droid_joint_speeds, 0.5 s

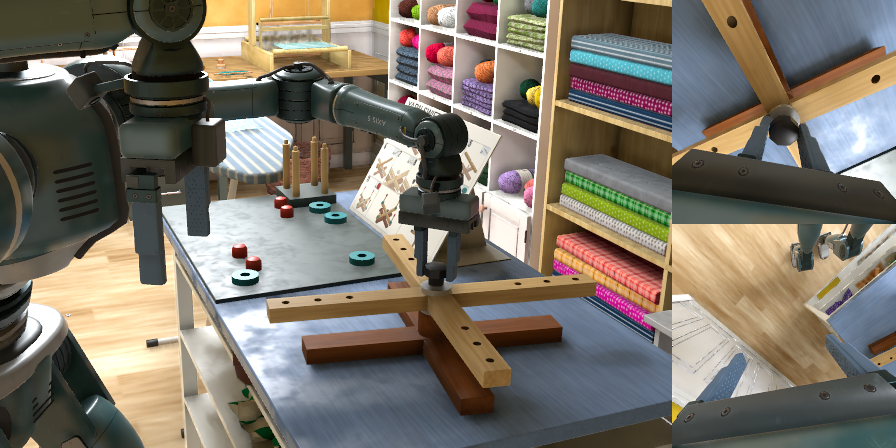R joints -8 126 29 110 -50 93 -147, 352 -326 360, 0 0 -100, 0 100 0, 110. L joints 92 37 -96 75 -87 85 -70, 558 228 130, 1 0 -100, -95 31 -1, 37. Torso joints 397. Base. Camera 614 -1028 634, -16 93 -33, 99 17 0

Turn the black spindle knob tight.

[0.00, 0.00, 0.00, 0.00, 0.00, 0.00, 0.00, 0.00, -0.01, 0.00, 0.02, 0.00, -0.02, 0.02, -0.82, 0.99, 0.000, 0.000, 0.000, 0.000]
